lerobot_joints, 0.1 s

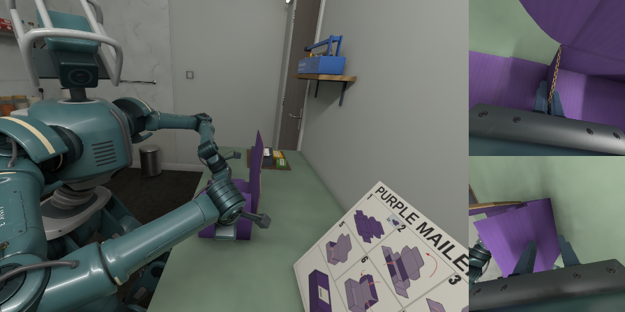R joints 68 43 -64 92 -76 76 -143, 488 -106 84, -6 62 -78, 9 -78 -62, 40. L joints 79 46 -93 120 -134 80 -95, 482 165 23, 53 5 -85, 10 -100 0, 2. Torso joints 320. Base. Camera 549 -580 469, -10 93 -36, 99 12 5
{"right_j1.pos": 68.2, "right_j2.pos": 42.9, "right_j3.pos": -63.9, "right_j4.pos": 92.2, "right_j5.pos": -75.6, "right_j6.pos": 76.5, "right_j7.pos": -142.8, "right_grip.pos": 36, "left_j1.pos": 79.1, "left_j2.pos": 46.0, "left_j3.pos": -92.9, "left_j4.pos": 120.0, "left_j5.pos": -134.1, "left_j6.pos": 80.1, "left_j7.pos": -95.1, "left_grip.pos": 2, "t1.pos": 319.8, "forward.pos": 0.0, "left.pos": 0.0, "turn_left.pos": 0.0}

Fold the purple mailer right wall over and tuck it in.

{"right_j1.pos": 70.3, "right_j2.pos": 39.0, "right_j3.pos": -66.2, "right_j4.pos": 93.2, "right_j5.pos": -79.0, "right_j6.pos": 76.9, "right_j7.pos": -137.4, "right_grip.pos": 46, "left_j1.pos": 78.0, "left_j2.pos": 46.2, "left_j3.pos": -93.8, "left_j4.pos": 120.2, "left_j5.pos": -136.7, "left_j6.pos": 79.1, "left_j7.pos": -94.0, "left_grip.pos": 1, "t1.pos": 319.2, "forward.pos": 0.0, "left.pos": 0.1, "turn_left.pos": 0.0}
